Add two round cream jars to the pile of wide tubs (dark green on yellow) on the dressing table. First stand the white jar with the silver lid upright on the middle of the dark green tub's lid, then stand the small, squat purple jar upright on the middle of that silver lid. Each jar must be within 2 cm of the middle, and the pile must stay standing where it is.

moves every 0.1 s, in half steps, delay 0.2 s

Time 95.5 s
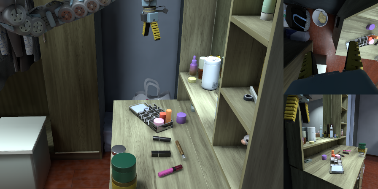C525 R513606641508600498548494412092e453554646

hold
B500500497
B501500489
B503500478
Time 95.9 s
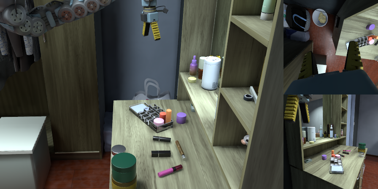C525 R513606641508600498548494412092e453554646

B505500466
B506500456
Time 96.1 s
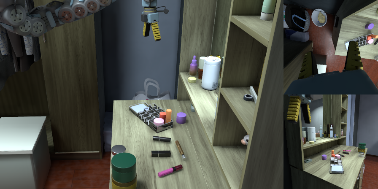C525 R515606635508600497545494411092e454554642

B506501447
B507501440
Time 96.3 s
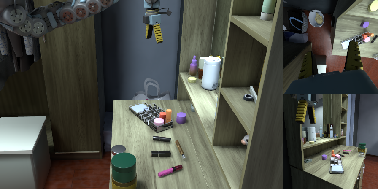C525 R517606625508600497541494409092e456554638

B509501434
B510502429
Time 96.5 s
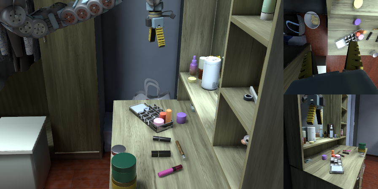C525 R519606609508600496533494406092e460554627

B510502425
B509503424
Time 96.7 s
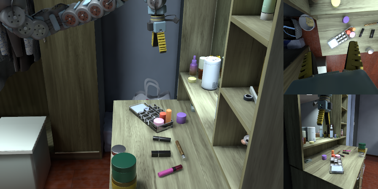C525 R521606587507600495522494403092e463554613

B509504424
B509504426
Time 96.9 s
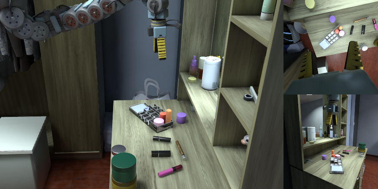C525 R520606564507600495511494401092e466554596

B508504429
B507504434
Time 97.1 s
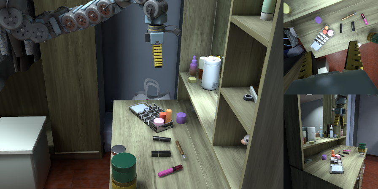C525 R515606537506600494496494400092e465554572

B506504441
B505504449
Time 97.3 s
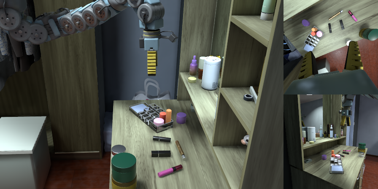C525 R508606518505600493486494401092e463554558

B504504457
B503503467
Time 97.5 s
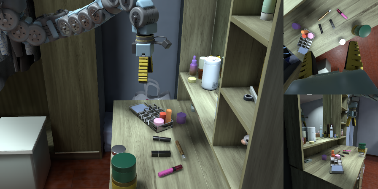C525 R502606504505600493478494403092e460554548

B502501478
B501500489
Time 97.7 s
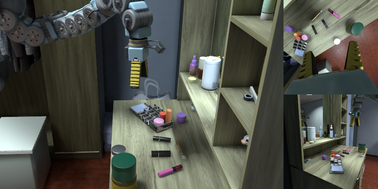C525 R498606497504600493473494404092e459554544

hold
hold
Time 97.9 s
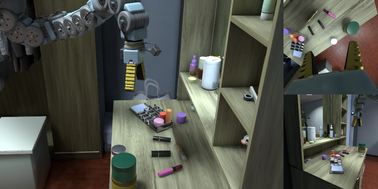C525 R495606492504600492471494405092e457554539

hold
hold
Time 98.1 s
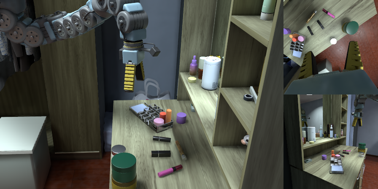C525 R495606492504600492471494405092e457554539

R506512492489490499500
R512524484479476498500e505538534
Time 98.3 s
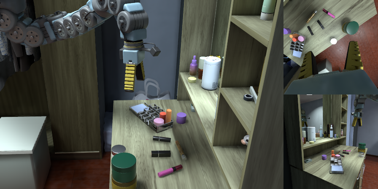C525 R495606492504600492471494405092e457554539

R509534482470466503500
R506532479464460507500
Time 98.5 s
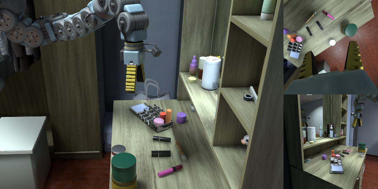C525 R496609490505599485479487403092e457558542

R500528485469462508500
R498520492477470507500e494544535
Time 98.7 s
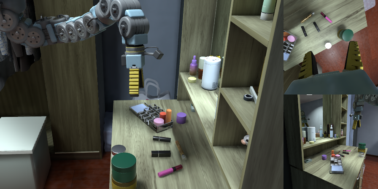C525 R497611488506597477490477403092e458562544

R498516492480474510500e495540523
R498516492480474510500e492554513
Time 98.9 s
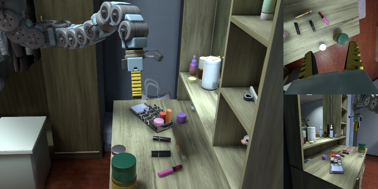C525 R497615487507594467504467406092e458571548

R496524493478464515500
R496528495477454520500
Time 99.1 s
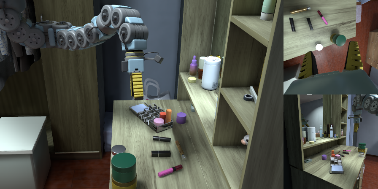C525 R496617486506591460518460410092e456578551

R497530497481454519500
R500526500486460517500
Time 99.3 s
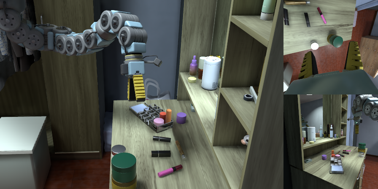C525 R496619486507589455531455416092e455582552

R503524501490464516500e477542486
R503530501493462513500e466548465
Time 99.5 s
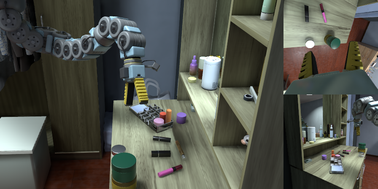C525 R496623485509586450552453429092e451590552

R503536503497458511500e458548453
R504540507500456513500e460544446
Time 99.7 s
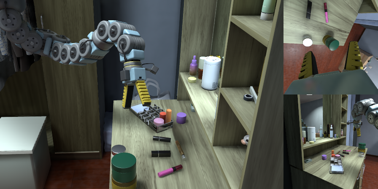C525 R496626486512585449564454438092e447596549

R500546506504450511500e445542432
R489556506509446510500e428540418
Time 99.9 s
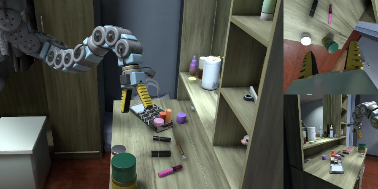C525 R497629486515585450573456447092e445598546

R472556505509444508500e414536414
R459550504504442507500e400532416
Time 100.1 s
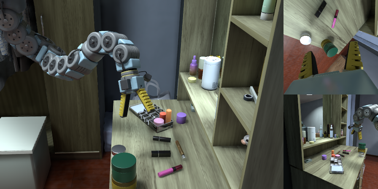C525 R496636487522587456586462467092e435606535

R448546508499440509500e401528426
R444542514493438513500e405526440
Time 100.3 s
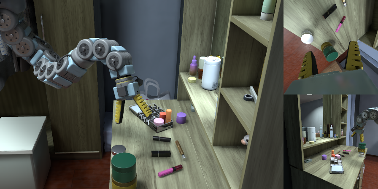C525 R493640488527588461591464481092e430608531

R445538519492440513500e416524453
R452532521489444512500
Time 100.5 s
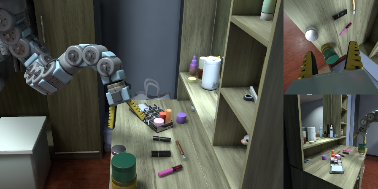C525 R485647490532589466595470510092e414612520

R457530518487446512500
R463532516485444513500
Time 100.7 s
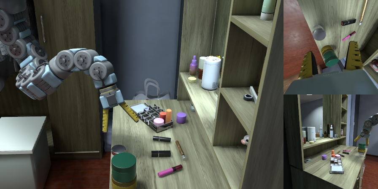C525 R480651493534589469592476532092e405615517

R468532510483446514500
R479534507481450514500
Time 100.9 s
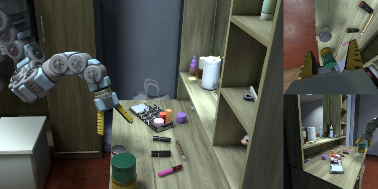C525 R477653495535589470586481547092e402616516

R490538501483456512500
R503538495488468508500
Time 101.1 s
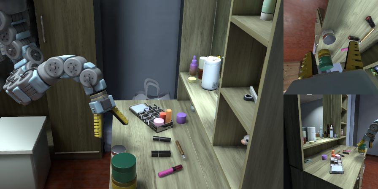C525 R473658496536589471572493569092e396619515

R505532490493482504500
R505516494496492501500
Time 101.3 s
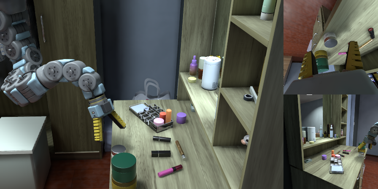C525 R473662496537588472564498577092e394621515

Re516546503
hold
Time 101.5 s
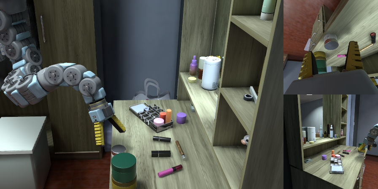C525 R474665495537588472560500580092e394623516

hold
hold
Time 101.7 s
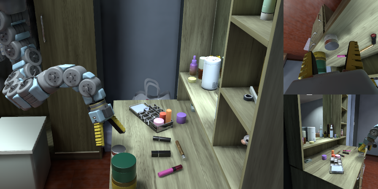C525 R473665495538588472559500580092e395626516

hold
R511522494
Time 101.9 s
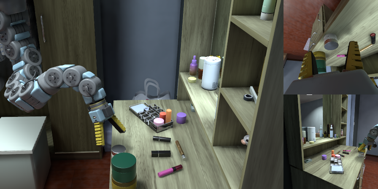C525 R474665495538588472560500580092e396629516

R521544487
R523552486502500499500
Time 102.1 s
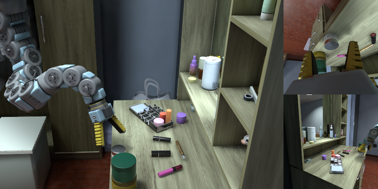C525 R474667494538588472560500580092e397630517

R520550485e519540515
R515542489e517538514
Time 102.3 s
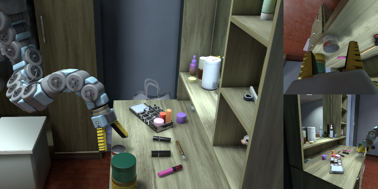C525 R477673492538588472560500580092e399633518

R512530492
R507516496
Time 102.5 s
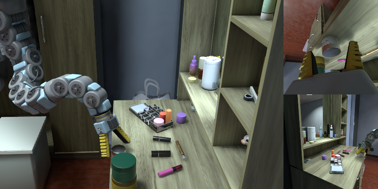C525 R479677491537589473560499580092e401637519

hold
hold
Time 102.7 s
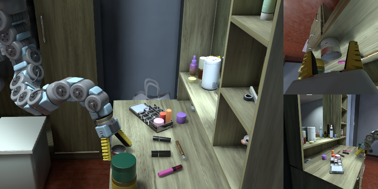C525 R480679490538588472560499580092e402638520

R498502501500500500460
R500502500500500500460
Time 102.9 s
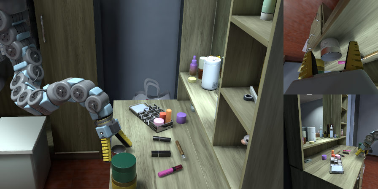C525 R480679490538588472560500580092e402638520

R500500500500500500460
R500500500500500500460
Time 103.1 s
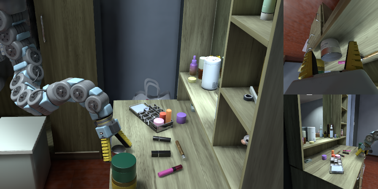C525 R480680490538588472560500580076e402639520

R500500500500500500460
R500500500500500500490
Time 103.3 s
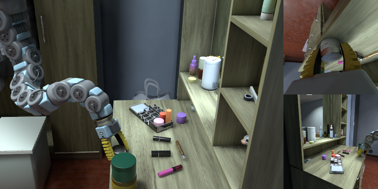C525 R480679490538588472560500580054e402639520

R500500500500500500490
R500500500500500500490
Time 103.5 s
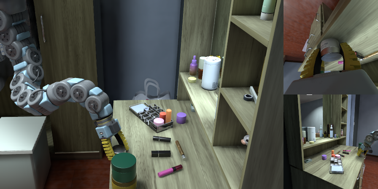C525 R480679490538588472560500580054e402639520

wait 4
R500482500
R501460497
R505436490
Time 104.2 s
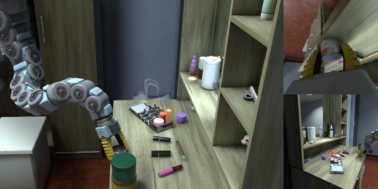C525 R480679491538588472560500580054e402638520

R506418479
R507410462
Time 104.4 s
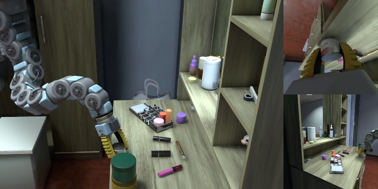C525 R480674490538588472560500580054e403634518

R511412448
R514416437
